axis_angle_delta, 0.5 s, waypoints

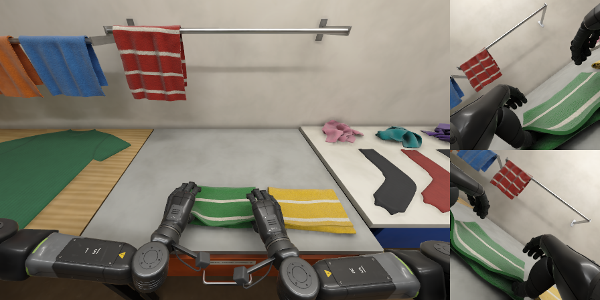R 448 -85 220, 69 12 -72, 71 11 70, 63, tips 15 6 124, 21 85 125, 4 85 125, -13 85 122, -28 86 109. L 476 98 220, 68 -13 -72, -71 13 -69, 62, tips 15 -7 124, 21 -84 125, 4 -84 125, -12 -85 122, -27 -87 109. Base. Head 0 30. Camera 146 0 681, 80 0 -60, 0 -100 0

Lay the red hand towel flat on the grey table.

right position: -3.5 -0.7 1.8; rotation: 0.00 -1.00 0.00 9.5; gripper: 6.0; thumb: 0.0 0.3 0.0; index: 0.0 0.0 0.0; middle: 0.0 0.0 0.0; little: 0.0 0.0 0.0
left position: -4.9 0.8 1.9; rotation: 0.00 -1.00 0.01 9.9; gripper: 6.0; thumb: 0.0 -0.1 0.0; index: 0.0 0.0 0.1; middle: 0.0 0.1 0.0; ring: 0.0 -0.1 -0.1; little: 0.0 0.0 0.0
base: 0.0 0.0 0.0
